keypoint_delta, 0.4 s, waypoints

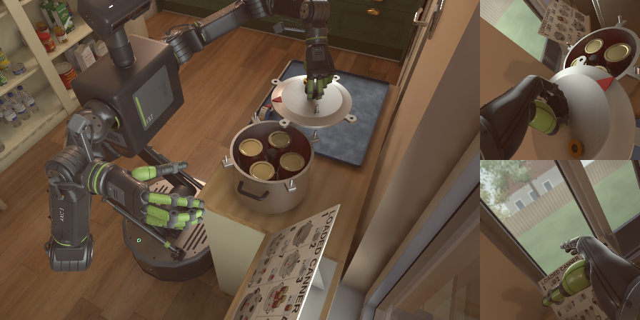R -111 487 356, 92 25 29, 35 -20 -92, 96, tips 15 -12 123, 21 106 124, 4 106 125, -13 107 122, -28 104 102. L 183 658 804, 4 100 -4, -4 4 100, 19, tips 15 -26 123, 24 -63 125, 1 -58 123, -10 -43 55, -22 -42 51. Base. Camera 898, -3 77 64, 100 4 0

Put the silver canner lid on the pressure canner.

R499500500500499499500499499 L441474431511499481496500512t502469488i497517494m503516492r500501501l500500500
